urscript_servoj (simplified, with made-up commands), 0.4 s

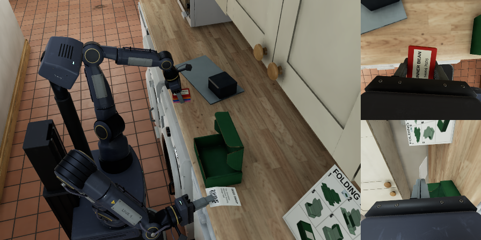R joints 34 -8 -10 140 -72 -62 115, 408 -307 185, 97 26 0, 0 0 -100, 0. L joints -36 -2 -41 105 -20 59 -6, 416 317 133, 28 -3 -96, -9 -100 0, 57. Torso joints 472. Base. Camera 247 -905 1164, 9 71 -69, 98 -17 -5
right: servoj([0.5876, -0.1374, -0.1757, 2.4472, -1.2534, -1.0890, 2.0036])
right: rq_move(255)
left: servoj([-0.6212, -0.0312, -0.7191, 1.8403, -0.3508, 1.0250, -0.0997])
left: rq_move(122)
set_torso([0.472])
set_base([0.000, 0.000, 0.0000])

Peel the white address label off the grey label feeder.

left: rq_move(135)
set_base([0.004, -0.018, 0.0126])
